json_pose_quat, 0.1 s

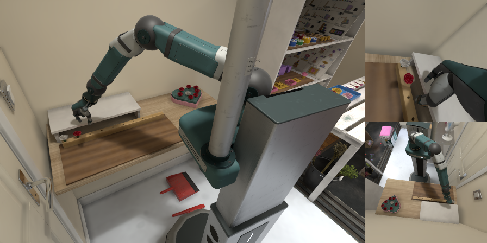R 540 506 117, 0 -1 -100, 70 72 -1, 26, tips 15 18 125, 15 75 125, 6 43 74. Base. Camera -331 417 734, 70 -36 -61, -41 -91 6
{"arm": {"position": [0.540, 0.506, 0.117], "rotation": [0.002, 0.375, 0.927, -0.006], "gripper": 0.026, "thumb": [0.015, 0.018, 0.125], "index": [0.015, 0.075, 0.125], "middle": [0.006, 0.043, 0.074]}, "base": [0.000, 0.000, 0.000]}

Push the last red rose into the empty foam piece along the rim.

{"arm": {"position": [0.528, 0.545, 0.110], "rotation": [0.000, 0.357, 0.934, -0.002], "thumb": [0.015, 0.019, 0.124]}}
